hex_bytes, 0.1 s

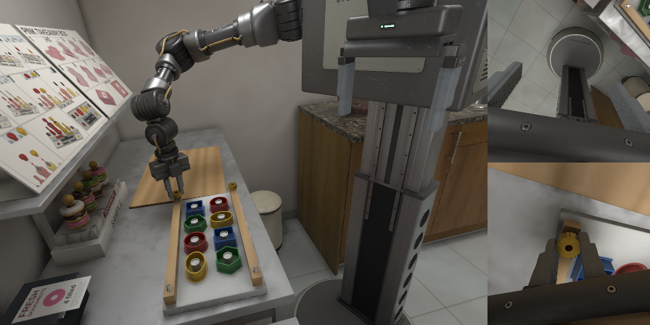R -256 437 715, 0 100 0, 80 0 61, 26. L 184 111 350, 0 100 0, -61 0 79, 110. Base. Camera 506, -4 44 90, 100 8 0

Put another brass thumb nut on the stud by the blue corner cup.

7FC7F6801801801A7ACBB800800800800800800000800800800
